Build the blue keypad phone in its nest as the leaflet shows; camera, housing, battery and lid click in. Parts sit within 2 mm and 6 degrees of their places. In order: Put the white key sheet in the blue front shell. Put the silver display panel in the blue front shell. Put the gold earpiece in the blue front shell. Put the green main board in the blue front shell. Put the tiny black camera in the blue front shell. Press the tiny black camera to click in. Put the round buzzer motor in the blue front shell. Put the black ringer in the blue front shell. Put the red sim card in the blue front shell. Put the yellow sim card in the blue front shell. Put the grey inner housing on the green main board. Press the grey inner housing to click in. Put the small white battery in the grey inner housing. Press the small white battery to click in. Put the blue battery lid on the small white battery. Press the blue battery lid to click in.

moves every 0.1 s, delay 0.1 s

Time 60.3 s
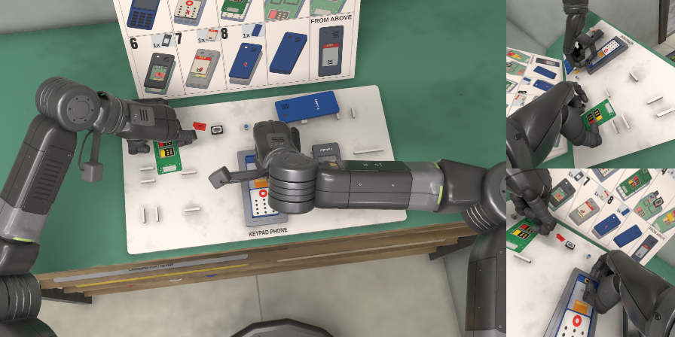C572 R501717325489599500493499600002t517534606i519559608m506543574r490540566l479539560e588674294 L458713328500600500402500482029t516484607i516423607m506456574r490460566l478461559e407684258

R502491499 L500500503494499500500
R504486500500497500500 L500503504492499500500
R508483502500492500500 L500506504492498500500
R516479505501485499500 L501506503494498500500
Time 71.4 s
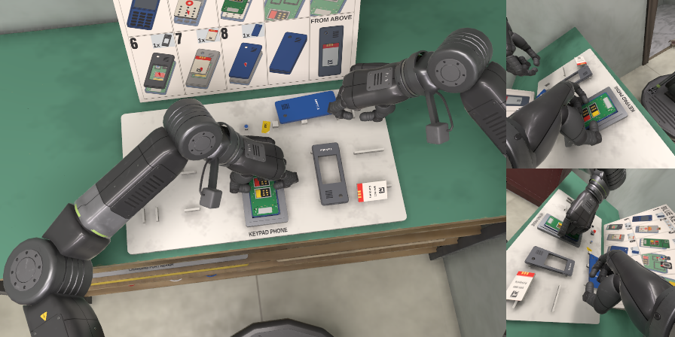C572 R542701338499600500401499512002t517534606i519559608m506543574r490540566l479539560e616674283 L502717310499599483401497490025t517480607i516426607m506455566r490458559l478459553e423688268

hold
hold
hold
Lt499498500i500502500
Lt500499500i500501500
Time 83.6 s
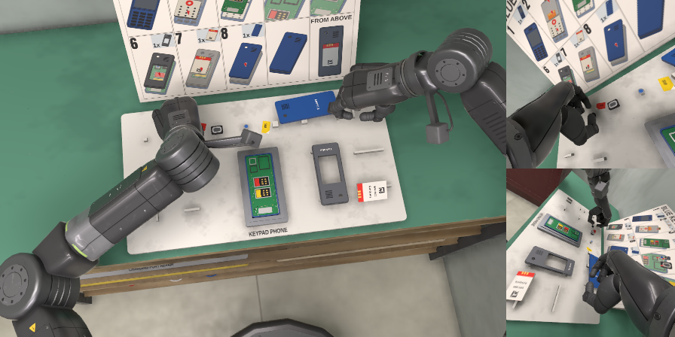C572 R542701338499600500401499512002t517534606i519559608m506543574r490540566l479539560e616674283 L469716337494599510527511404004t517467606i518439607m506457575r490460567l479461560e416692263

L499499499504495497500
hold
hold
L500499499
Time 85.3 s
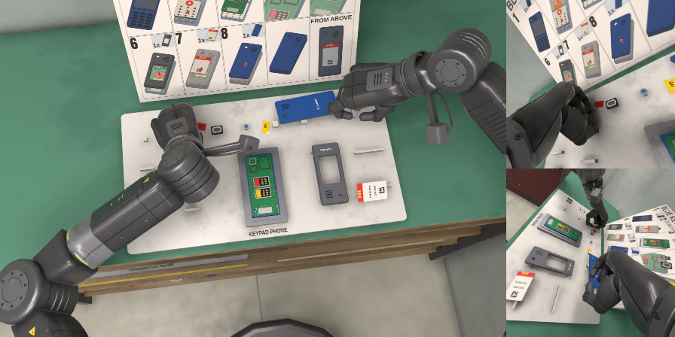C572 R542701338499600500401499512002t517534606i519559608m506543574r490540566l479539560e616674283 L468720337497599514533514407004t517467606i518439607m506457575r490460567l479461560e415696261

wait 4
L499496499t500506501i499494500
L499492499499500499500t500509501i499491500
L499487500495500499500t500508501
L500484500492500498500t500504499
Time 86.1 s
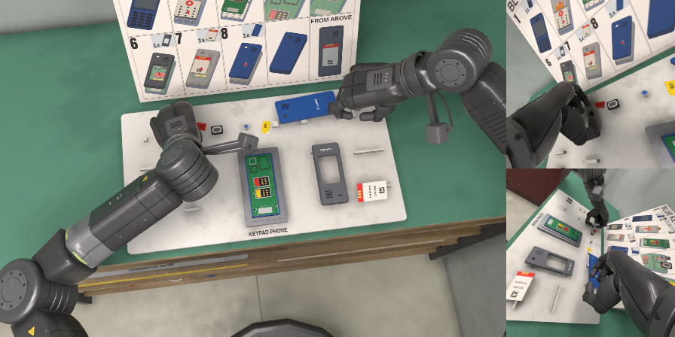C572 R542701338499600500401499512002t517534606i519559608m506543574r490540566l479539560e616674283 L468718337498599511533511406016t517475607i517432607m506457575r490460567l479461560e416694262

L500483500491500498500t500501499
L499485500492500498500
L499490500495500499500
hold
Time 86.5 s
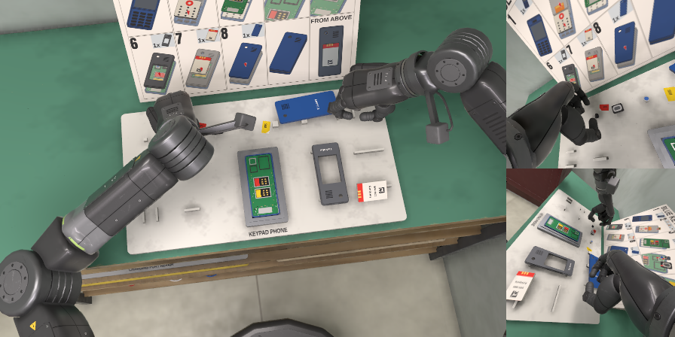C572 R542701338499600500401499512002t517534606i519559608m506543574r490540566l479539560e616674283 L468713337500600500533500406017t517476606i517431607m506456575r490460567l479461560e418690265

L500498499
hold
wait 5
L500499499499500502500t500495500i500505500
L500499499498501505500
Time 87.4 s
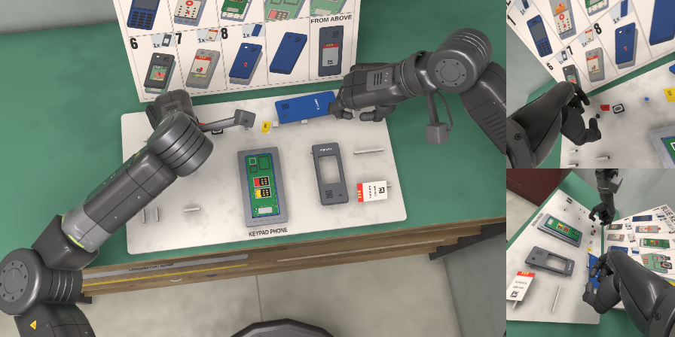C572 R542701338499600500401499512002t517534606i519559608m506543574r490540566l479539560e616674283 L468712337500600500533500406017t517475606i517431607m506456575r490460567l479461560e419690265

L500499499498502509500i500505500
L499499499497503512500i500503500
L500499499496504514500t500499500
L500499499495505515500t500501500
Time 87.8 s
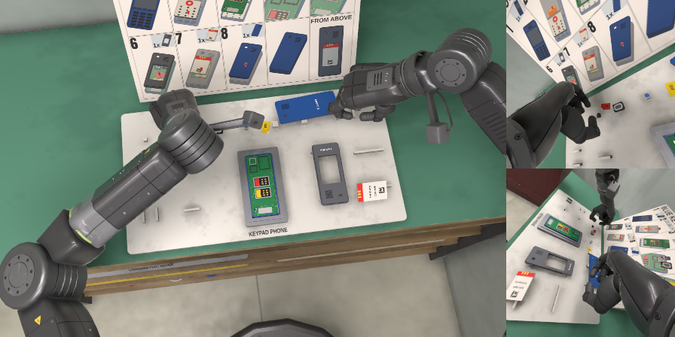C572 R542701338499600500401499512002t517534606i519559608m506543574r490540566l479539560e616674283 L467712337486599496530500405009t517470606i518436608m506457575r490460567l479461560e422687268

L500500499495505517500t500500499i500503499m500500498r500500498l500500499
L500499499496505518500t500499500i500501500m500500499r500500499l501500500e514486509
L500500498496505519500i500502500l500500499
L499500498497505519500i500499501m500500501r500500501l500500501
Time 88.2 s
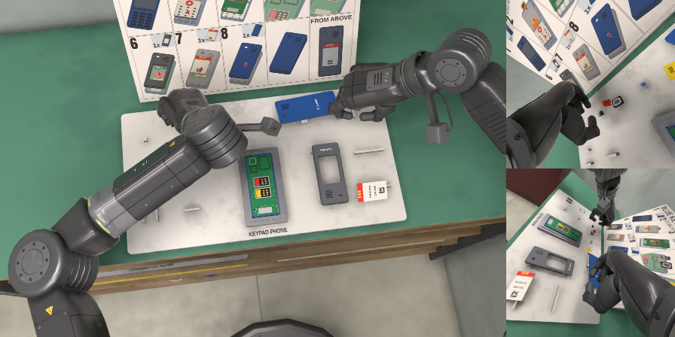C572 R542701338499600500401499512002t517534606i519559608m506543574r490540566l479539560e616674283 L467712337462592491523500403008t517470606i518438607m506457573r490460565l479461559e428682272

L500501498497505517500i500499500
L500502498497504515500
L500505498498503513500
L499508499499502510500
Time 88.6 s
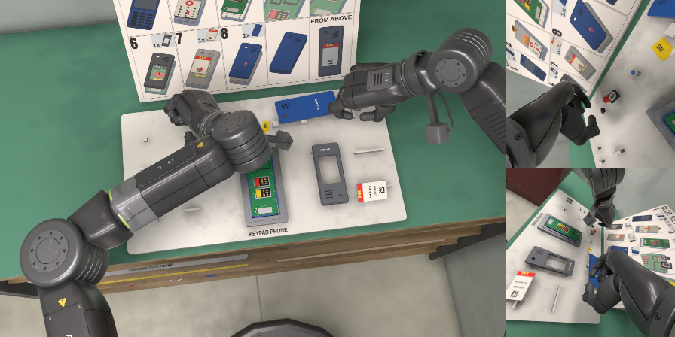C572 R542701338499600500401499512002t517534606i519559608m506543574r490540566l479539560e616674283 L466713336441580490516500401008t517469606i518437608m506457574r490460566l479461560e433680274

L499508499499502506500l500500499
L499506499499501504500
L499503498
hold
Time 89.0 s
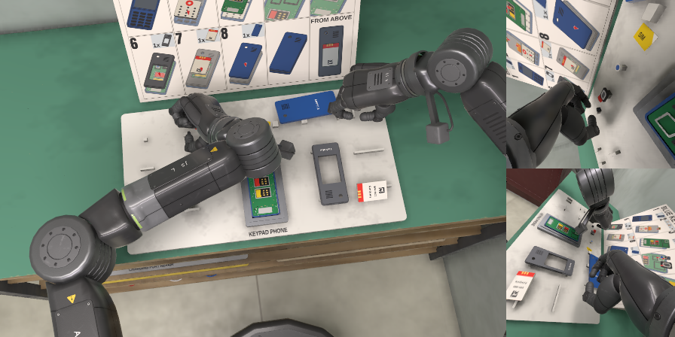C572 R542701338499600500401499512002t517534606i519559608m506543574r490540566l479539560e616674283 L466716336434574490514500401008t517469606i518437608m506457574r490460566l478461559e434681275

hold
hold
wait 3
L499501499502500500500
L499504499503501500500
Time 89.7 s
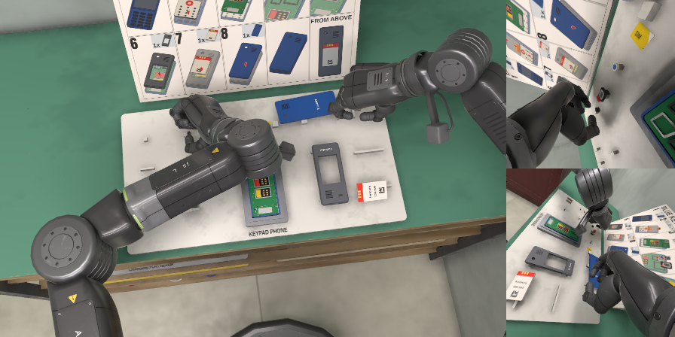C572 R542701338499600500401499512002t517534606i519559608m506543574r490540566l479539560e616674283 L466717336434574491515501401008t517469606i518437608m506457574r490460566l478461559e434681274

L499506499503501500500
L499506499502500500500
L500505499
L500503499
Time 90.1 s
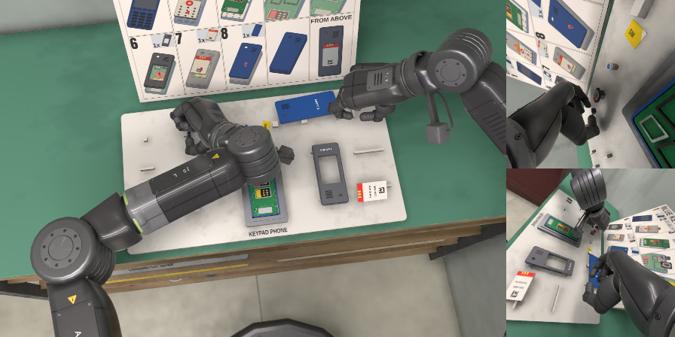C572 R542701338499600500401499512002t517534606i519559608m506543574r490540566l479539560e616674283 L466719336433574493514504401008t517469606i518437608m506457574r490460566l478461559e434683274

hold
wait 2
Lt500495500i500505500
hold
Li500505500
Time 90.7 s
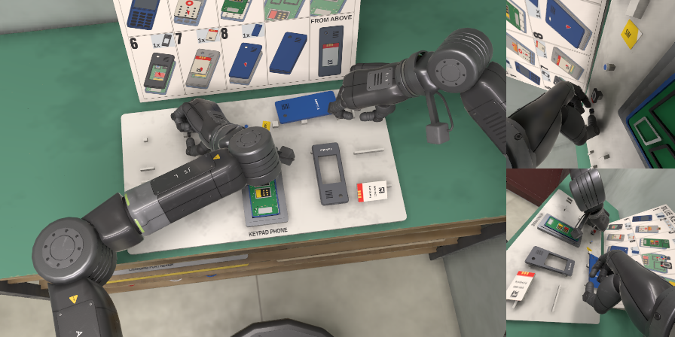C572 R542701338499600500401499512002t517534606i519559608m506543574r490540566l479539560e616674283 L466720336433574493514504401004t517467606i518439608m506457574r490460566l478461559e434683274

Li500505500
Lt500499500i500505500
Lt500503500i500501500
Lt501500499i501501498m500500498r500500498l501500499
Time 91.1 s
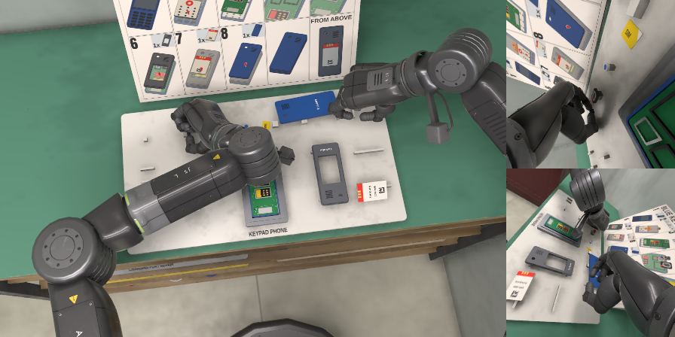C572 R542701338499600500401499512002t517534606i519559608m506543574r490540566l479539560e616674283 L466720336433574493514504401000t517465606i518444609m506457574r490460566l478461559e434683274

Lm500500497r500500497l501499498
Lt500497499i500503499m500500497r500500497l501500497
Lm500500497r500500497l500500498
Lm500500497l500499498
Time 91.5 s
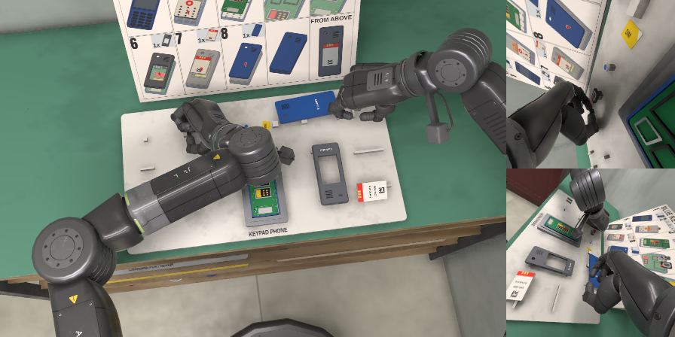C572 R542701338499600500401499512002t517534606i519559608m506543574r490540566l479539560e616674283 L466720336433574493514504401000t518465606i519444608m507457571r490460563l479461557e434683274

Lr500499498
hold
L499498499
L499497499
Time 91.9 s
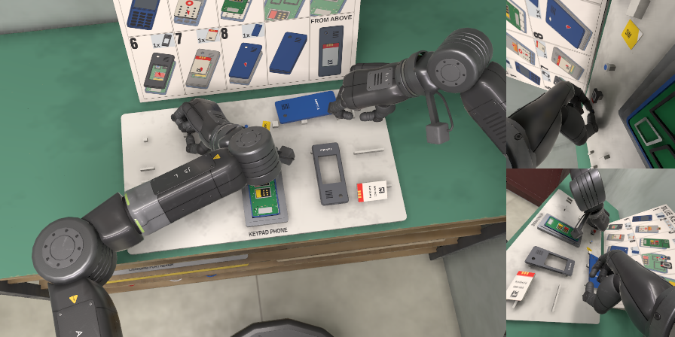C572 R542701338499600500401499512002t517534606i519559608m506543574r490540566l479539560e616674283 L466720337433574493514504401000t517465606i519445608m507457569r490459561l479460555e434683274

L499495499
L499493498500500499500
L500492498501500497500
L500492497501500494500
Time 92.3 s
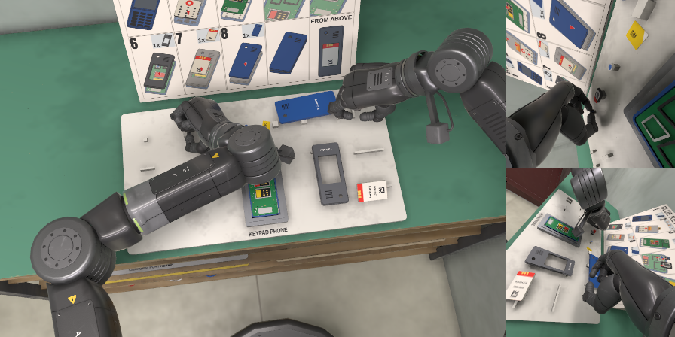C572 R542701338499600500401499512002t517534606i519559608m506543574r490540566l479539560e616674283 L466718336435575493514504401000t517465606i519445608m507457568r490459561l479460555e433682274

L500493496501500492500
L501494495501500489500e489499496
L502496495501500487500
L502497494502501485500
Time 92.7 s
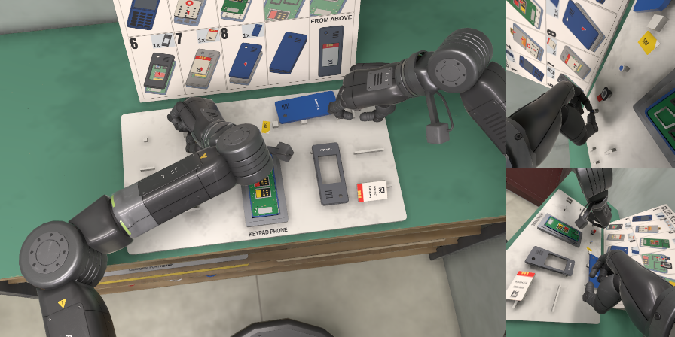C572 R542701338499600500401499512002t517534606i519559608m506543574r490540566l479539560e616674283 L467716335447584495515503401000t517465606i519445608m507457568r490459561l479460555e429682272

L502499493502501483500
L502500493502500481500
L503500492501500480500
L503499492502500480500
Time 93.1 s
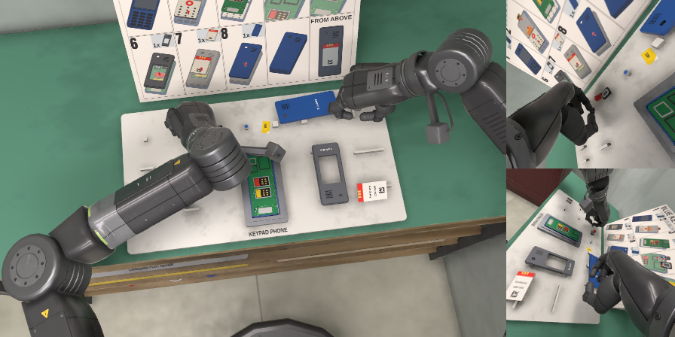C572 R542701338499600500401499512002t517534606i519559608m506543574r490540566l479539560e616674283 L469716333470595498515502401000t517465606i519445608m507457568r490459561l479460555e421687268

L503499492502500480500
L503500492502500479500e481512484
L503500493502501480500
L503499493502501480500
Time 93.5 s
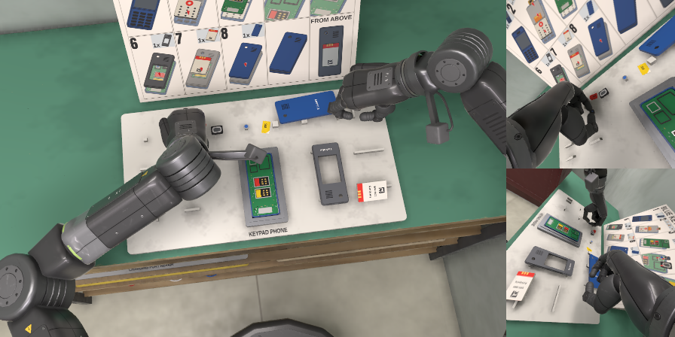C572 R542701338499600500401499512002t517534606i519559608m506543574r490540566l479539560e616674283 L472717330498600501515501401000t517465606i519445608m507457568r490459561l479460555e414692261

L503500492502500481500
L503499493502500482500
L503499494502500483500
L502500494502501485500
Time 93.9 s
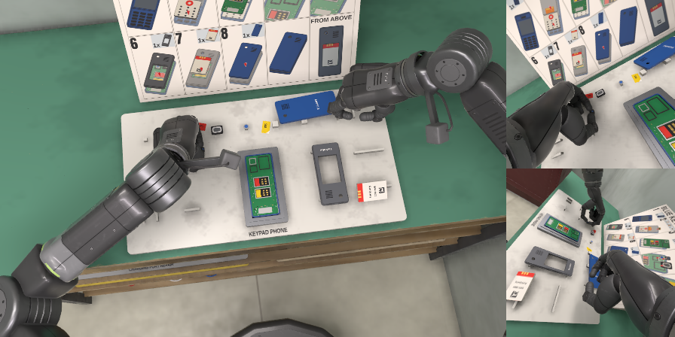C572 R542701338499600500401499512002t517534606i519559608m506543574r490540566l479539560e616674283 L474716328524597504515500401000t517465606i519445608m507457568r490459561l479460555e408698254

L502501495501500488500
L502501496501500490500
L502504497501500492500
L500507497501500495500
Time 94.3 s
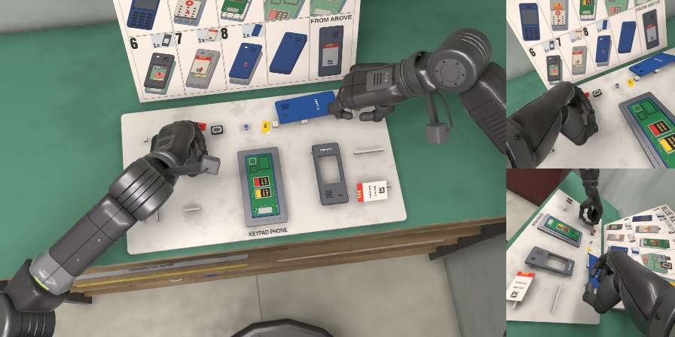C572 R542701338499600500401499512002t517534606i519559608m506543574r490540566l479539560e616674283 L476717326539592506514500401000t517465606i519445608m507457568r490459561l479460555e405702249

L500508498
L500506499
L500504499
L500502499
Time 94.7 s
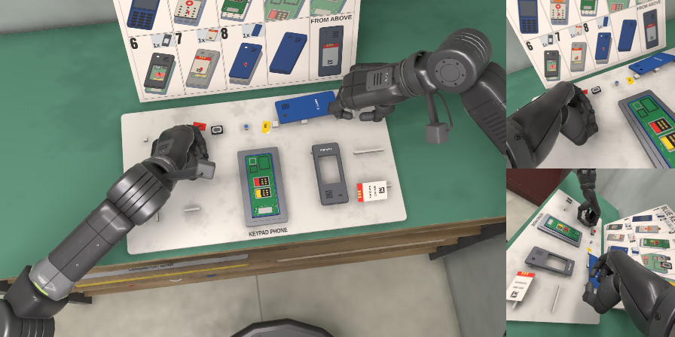C572 R542701338499600500401499512002t517534606i519559608m506543574r490540566l479539560e616674283 L476720326540591506514500401000t517465606i519445608m507457568r490459561l479460555e405704247

hold
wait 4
L501498499
hold
hold
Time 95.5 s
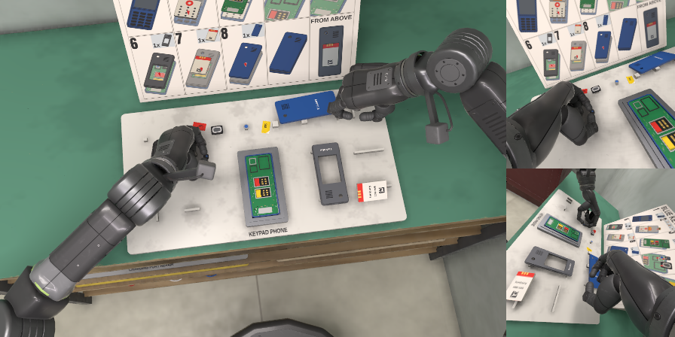C572 R542701338499600500401499512002t517534606i519559608m506543574r490540566l479539560e616674283 L476721326540591506514500401000t517465606i519445608m507457568r490459561l479460555e405704248

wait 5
L500500499
L500501499
hold
hold
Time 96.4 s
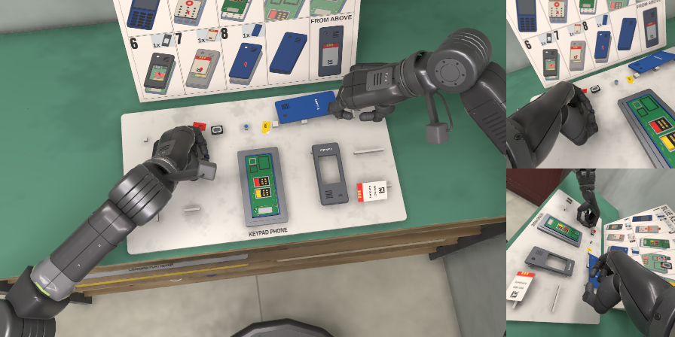C572 R542701338499600500401499512002t517534606i519559608m506543574r490540566l479539560e616674283 L476721326540591506514500401000t517465606i519445608m507457568r490459561l479460555e405704247

hold
Lt500499500i500501499
Lt500501500i500501500
Li500499500
Lt500502500i500498500
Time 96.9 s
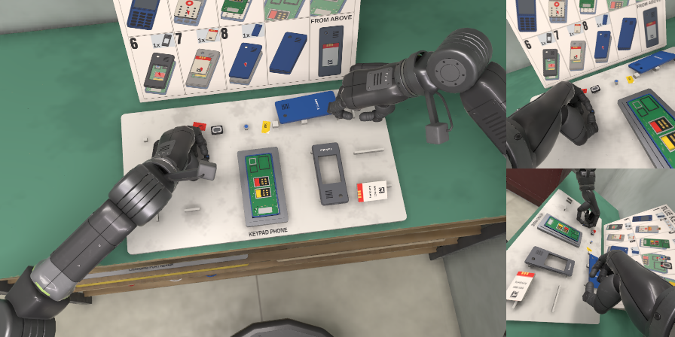C572 R542701338499600500401499512002t517534606i519559608m506543574r490540566l479539560e616674283 L476721326540591506514500401001t517466606i519445608m507457568r490459561l479460555e405704247

Lt500502500i500497500
Lt500503501i499497500
Lt500502500
Lt500502500
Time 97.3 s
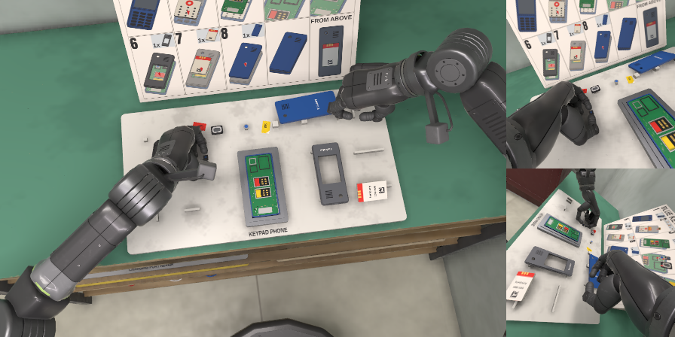C572 R542701338499600500401499512002t517534606i519559608m506543574r490540566l479539560e616674283 L476721326540591506514500401005t517469606i518441608m507457568r490459561l479460555e405704247

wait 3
Li500499500
hold
hold
L500499499500500502500
L500498499499500505500
L501497499499500508500
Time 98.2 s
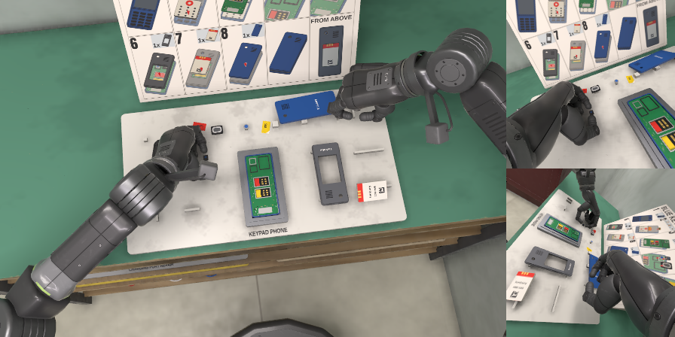C572 R542701338499600500401499512002t517534606i519559608m506543574r490540566l479539560e616674283 L476721326537593506514500401006t517470606i518440608m507457568r490459561l479460555e406704248

L501496499499500510500t500499500i500498500m500500501r500500501l500500501
L501496499499500512500t500498500m500500503r500500502l500500502
L500497499499500512500m500500504
L500498499499500512500m500500504r500500502l500500502e507489513
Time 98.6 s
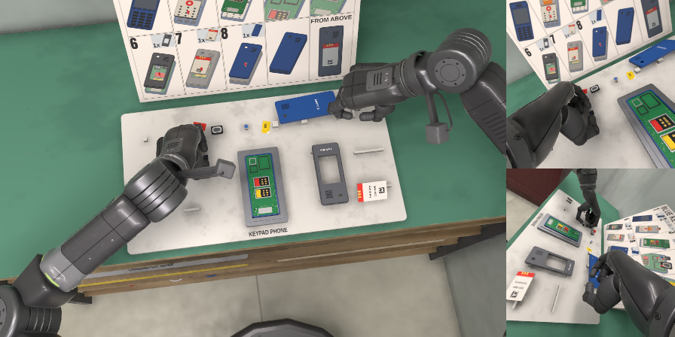C572 R542701338499600500401499512002t517534606i519559608m506543574r490540566l479539560e616674283 L476720326522597504514501401005t517468606i518438608m507457571r490459563l479460557e409700254

L500499499499500511500r500500502
L501499499499500509500
L500500498499500507500r500500502l500501501
L500499498499500504500
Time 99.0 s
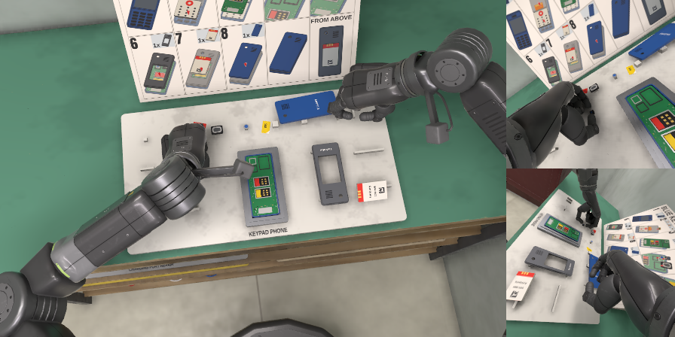C572 R542701338499600500401499512002t517534606i519559608m506543574r490540566l479539560e616674283 L475721326509600502514501401005t517468606i518438608m507457574r490459565l478460558e411697258

Lm500500501
Ll501501501
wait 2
L500500500
hold
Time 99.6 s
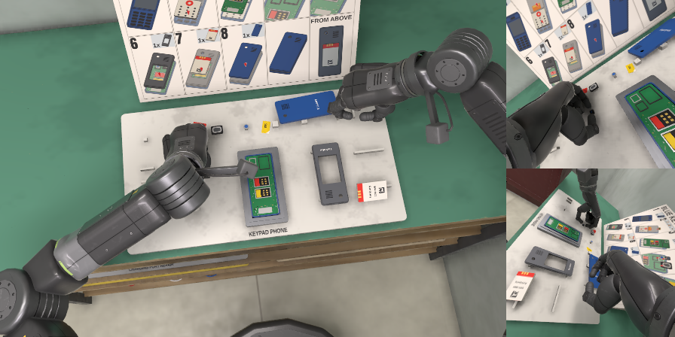C572 R542701338499600500401499512002t517534606i519559608m506543574r490540566l479539560e616674283 L475721326508600502514500401005t517468606i518438608m507457574r490459566l479461560e412697258

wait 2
Lt500496500i500505500
hold
Lt500496500i500505500
Li501505500
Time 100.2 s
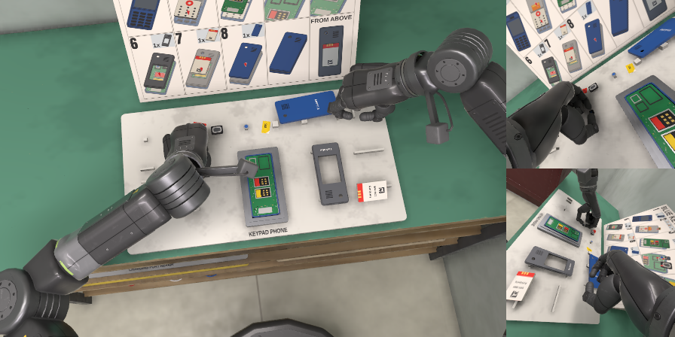C572 R542701338499600500401499512002t517534606i519559608m506543574r490540566l479539560e616674283 L475721326508600502514500401000t517464606i518442608m507457574r490459566l479461560e412697258

Li501505500
Lt500502500i500501499
Lt500501499i500501498m500500498r500500498l500499498
Lt500498498i500503498m500500497r500500497l500500498
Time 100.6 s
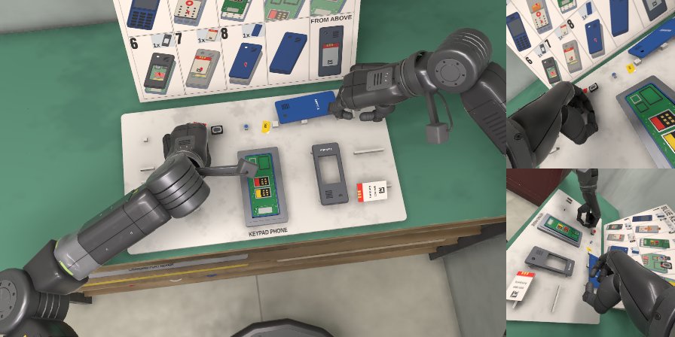C572 R542701338499600500401499512002t517534606i519559608m506543574r490540566l479539560e616674283 L475721326508600502514500401000t517465606i519445608m507457574r490459566l479461560e412697258

Lt500498499m500500497l500500498
Lm500500497r500500497l500499498
Ll500499498
hold
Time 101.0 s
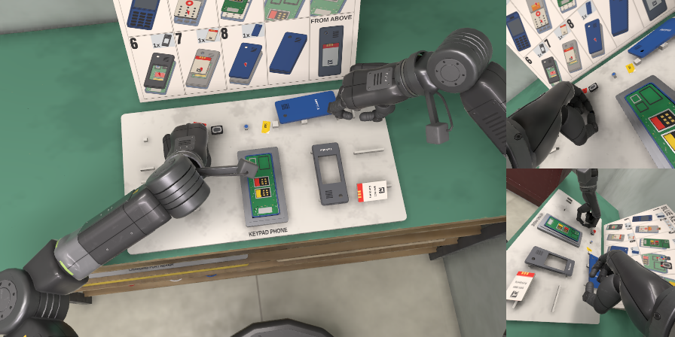C572 R542701338499600500401499512002t517534606i519559608m506543574r490540566l479539560e616674283 L475721326508600502514500401000t517465606i519445608m507457570r491459562l479460557e412697258

hold
L500496499
L501493498
L505488498
